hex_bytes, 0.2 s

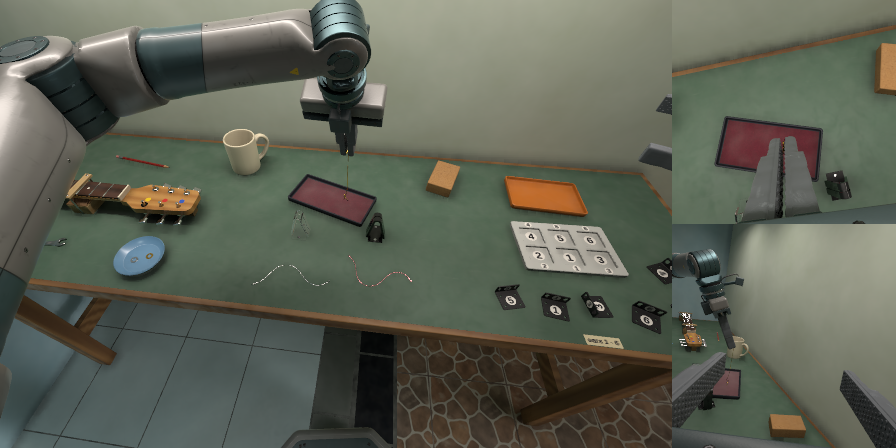R 453 243 382, -77 7 63, 63 -7 77, 128. L 23 379 525, 8 91 41, 98 0 -19, 4. Camera 555, 0 76 65, 100 0 0

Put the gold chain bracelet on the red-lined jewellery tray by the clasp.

80080080080080080000079C746958800800800F45
